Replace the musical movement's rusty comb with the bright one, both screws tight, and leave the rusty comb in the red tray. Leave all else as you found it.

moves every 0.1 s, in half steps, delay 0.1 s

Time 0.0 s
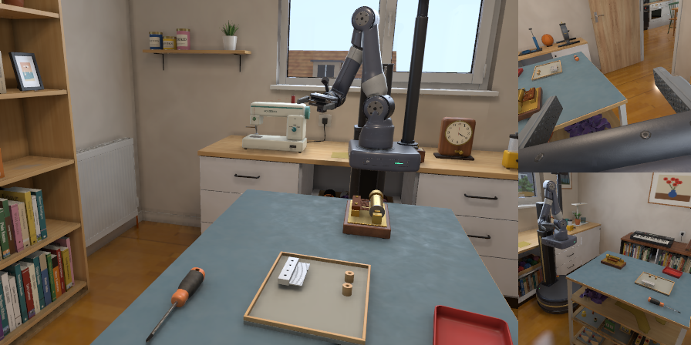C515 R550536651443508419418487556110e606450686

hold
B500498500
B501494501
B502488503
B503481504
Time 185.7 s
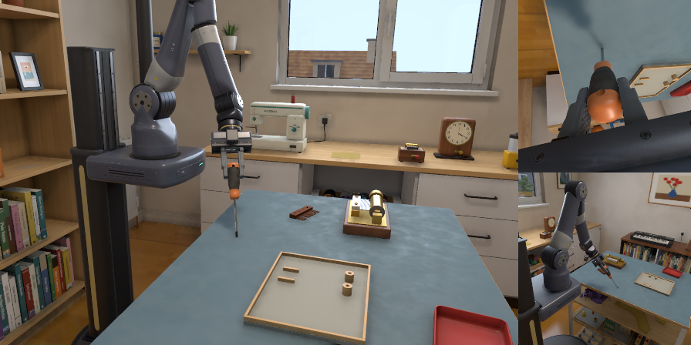C515 R480574508509578438599500515032e454446551

hold
hold
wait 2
R500484500502498501490
R502466499503496503500
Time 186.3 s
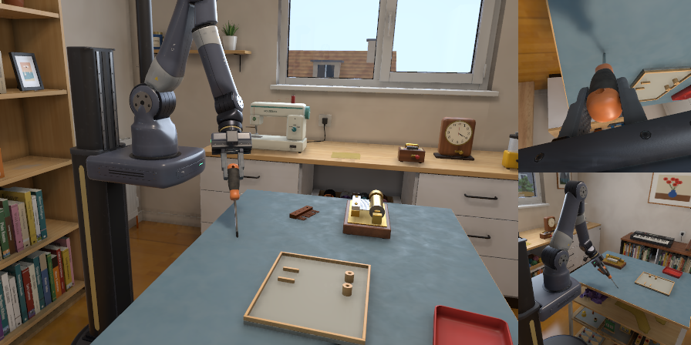C515 R480574508509578439599500515031e452445551

R510456499502492506500
R521454501503486512500
R535450501505474519500
R548448500507464527500
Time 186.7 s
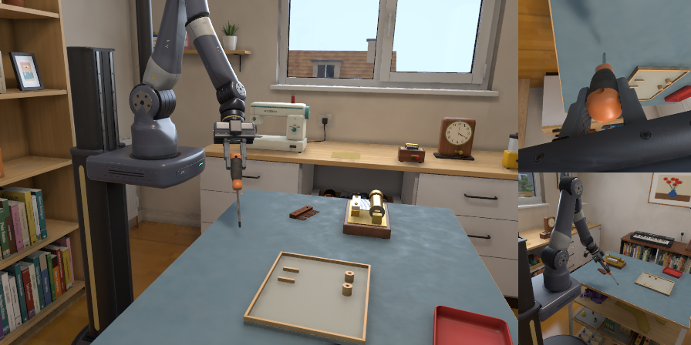C515 R484564509509581442597507524031e442440555

R558454499509454533500
R566460501509446535500
R572462499512440536500
R581464499514432538500
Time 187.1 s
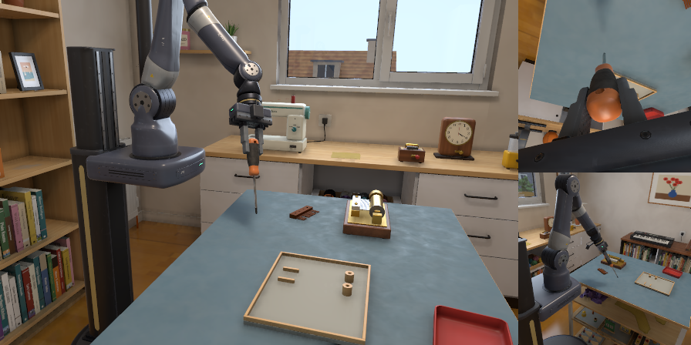C515 R497554509508587450578526557031e440440555

R585468500514426538500
R592470502514420538500
R598470503516414537500
R599472500519410532500
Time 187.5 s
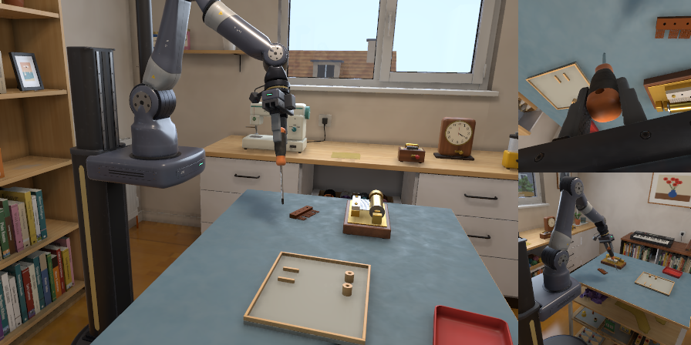C515 R517547509505594465526532591031e450444551

R603472499520406528500
R606474501519402524500
R604480501520402520500
R599492500521406515500
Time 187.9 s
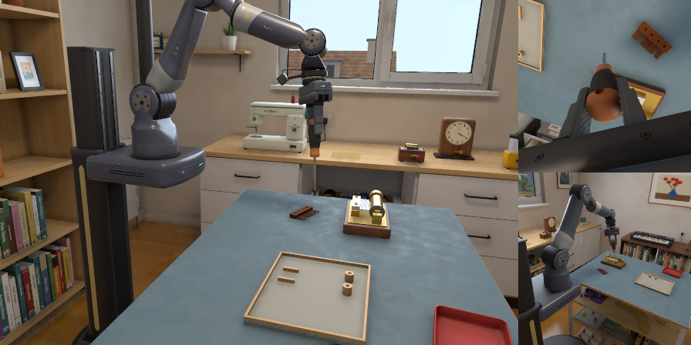C515 R540542509502599484454516588031e466454545

R595502499520412511500
R572508499516430504500
R548508500510452499500
R522502498504476499500
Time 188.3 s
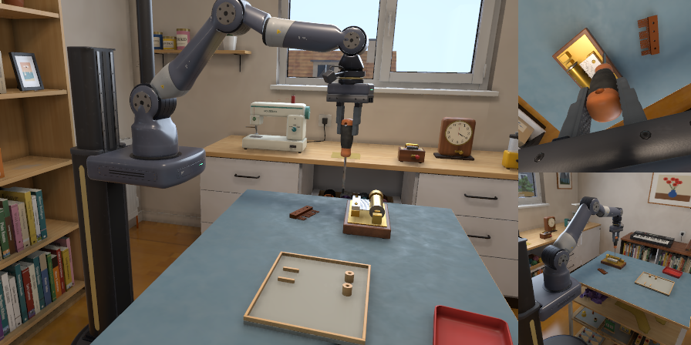C515 R558544510500600499413500548031e481469539

R506500500502492499500
hold
hold
hold
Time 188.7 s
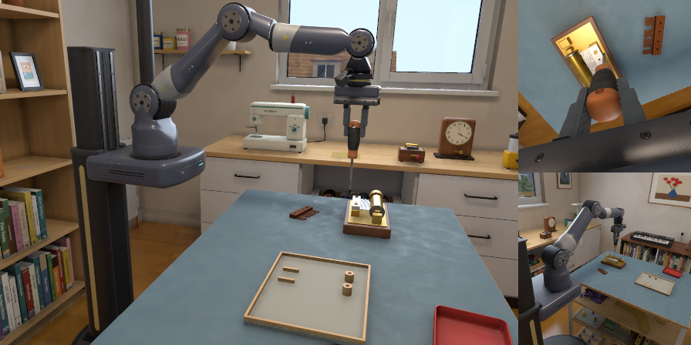C515 R560544510500600500409500542031e482471538

hold
R509504494
R519512487
R517518487
R510518491
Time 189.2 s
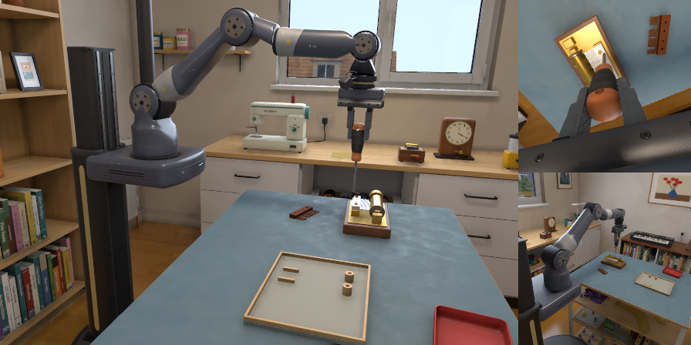C515 R563547508500600500409499542031e485476537

R503516497
R501514498499506498500
R500506500500532500500
R499502498500560500500
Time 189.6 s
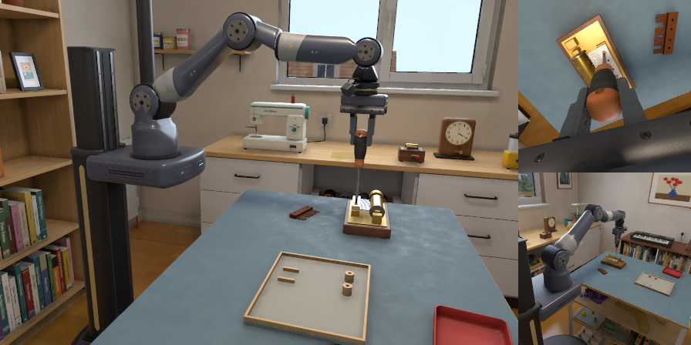C515 R564550507500600500414500551031e486477536

R499502498500574500500
R499502498500578500500
R499502496500578500500
R499500496500576500500
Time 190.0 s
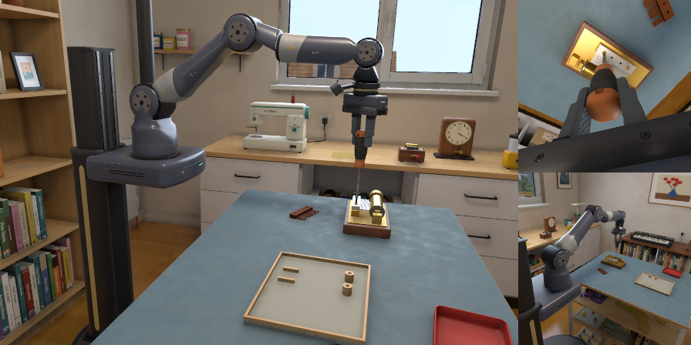C515 R565550507500600500456500590031e486478536

R497500497500576500500
R497500497500578500500
R497500497500578500500
R497500497500578500500
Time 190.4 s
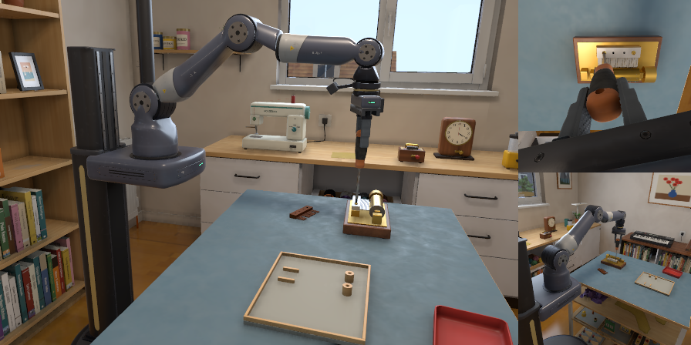C515 R565550506500600500511500599031e486478536

R497500497500580500500
R497500497500574500500
R497500497500548500500
R498500499
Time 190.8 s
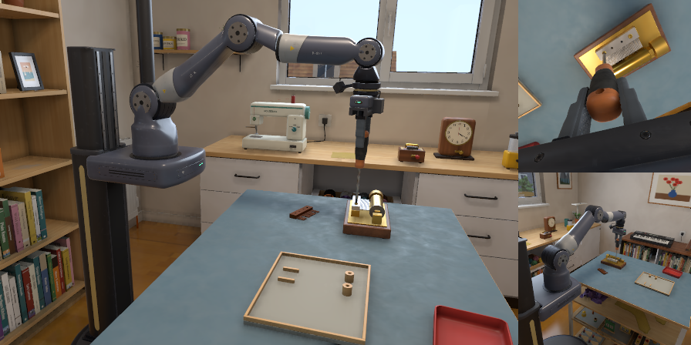C515 R565550506500600501555499583031e486478536

R498500499498506501500
hold
hold
hold
R498502499498508501500
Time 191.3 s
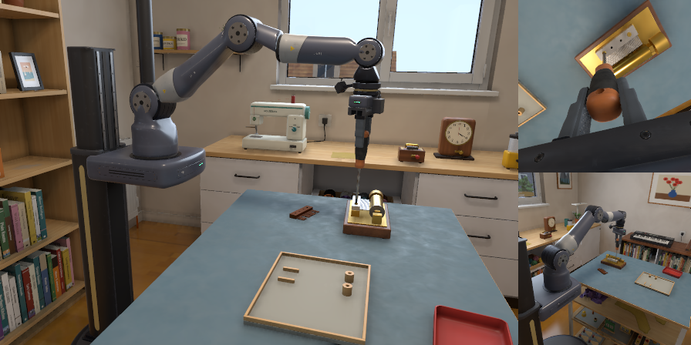C515 R565550506500600500556500583031e486478536

R496502499498528501500
R495502497500550500500
R495502497500562500500
R495502497500566500500
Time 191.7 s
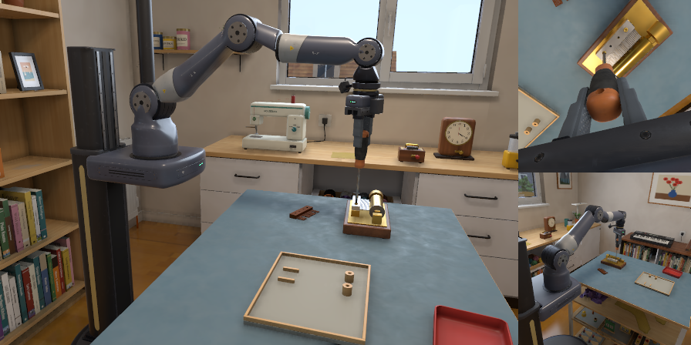C515 R564550505500600501578499563031e486478535

R495502497500566500500
R495502497501562502500
R498502499498542501500
hold
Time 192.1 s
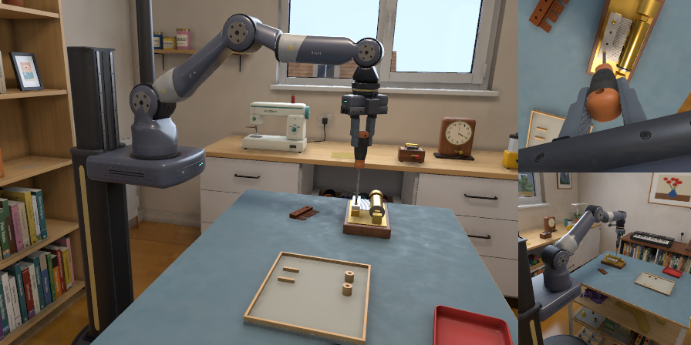C515 R564550505500600500596500529031e486478535

R496502499500508500500
hold
hold
R498502499500498500500
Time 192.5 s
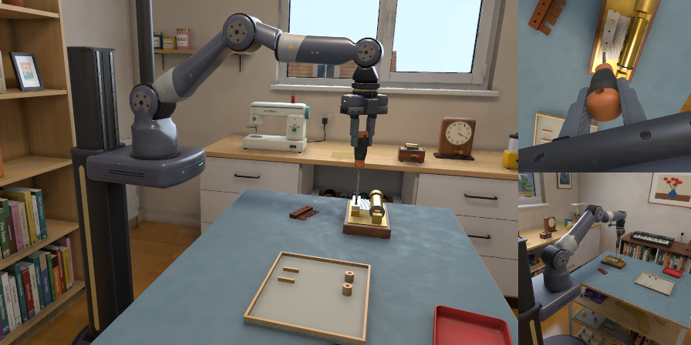C515 R564550505500600500596500528031e486478535

R498500499498492501500
R498488499498490501500
R498474501498486501500
R500472508500468500500
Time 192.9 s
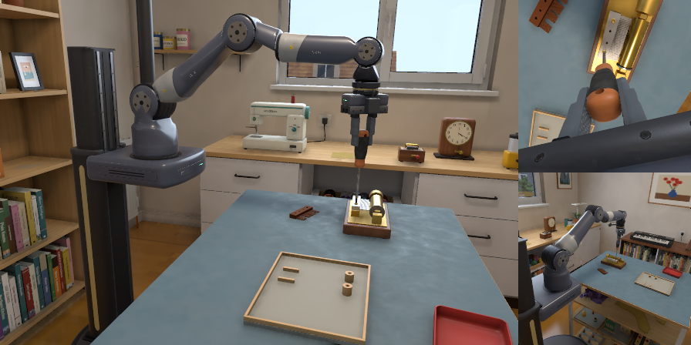C515 R564548505500600500594500535031e486477536

R505482517500446500500
R506490523500426500500
R507494527500414500500
R508494529499408498500
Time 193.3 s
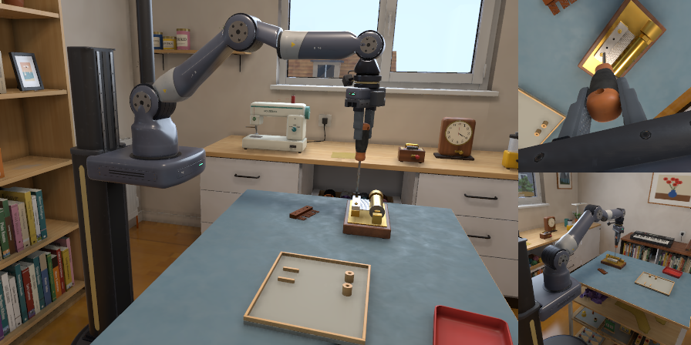C515 R566545510500600500564500577031e486477538

R507494527499408498500
R505494526500414500500
R504494524498424501500
R505496517498442501500
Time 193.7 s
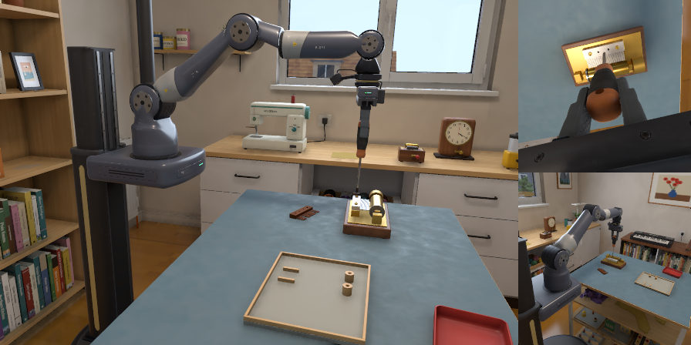C515 R568544515500600500505500600031e487477541

R501496512500462500500
R499498504502482499500
hold
hold
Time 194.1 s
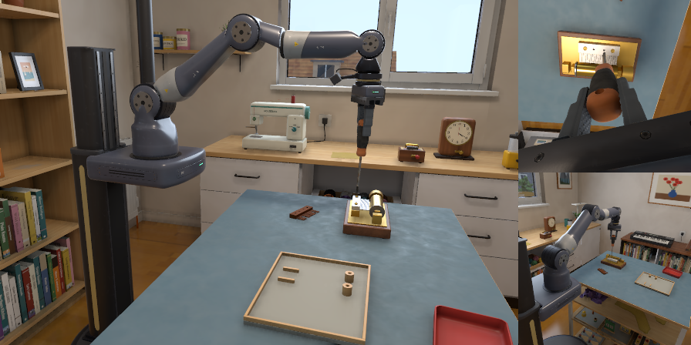C515 R568544517500600500487500599031e487477541

hold
R501506512
R502514524
R502518524498498499500
R502518516
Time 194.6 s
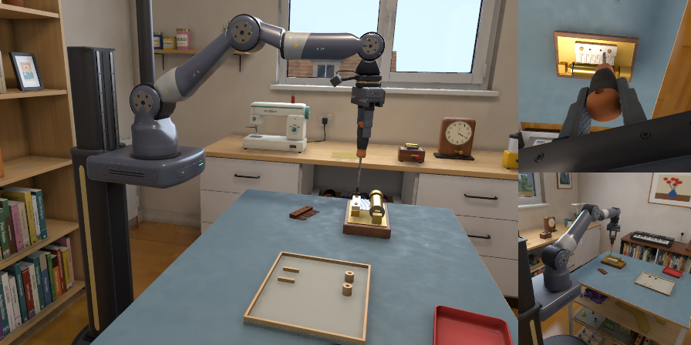C515 R569547520500600500487500599031e488477543

R500516508500500500500
R499514502502506499500
R497508497502532499500
R497504495500562500500
